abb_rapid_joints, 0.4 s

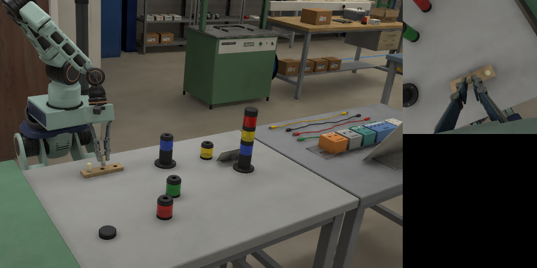R joints 69 37 77 137 -79 40 80, 437 -36 65, 32 -6 -94, -24 -97 -2, 15. Torso joints 296. Camera 1756 -725 787, -70 61 -39, 63 78 8
MoveAbsJ [68.8,37.2,76.5,137.2,-79.1,39.6,79.6], vmax, fine, tool0;
g_MoveTo 15.2;
Set_torso [295.9];

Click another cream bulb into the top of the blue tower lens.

MoveAbsJ [67.8,37.7,88.4,132.0,-67.0,46.4,65.1], vmax, fine, tool0;
g_MoveTo 0.4;
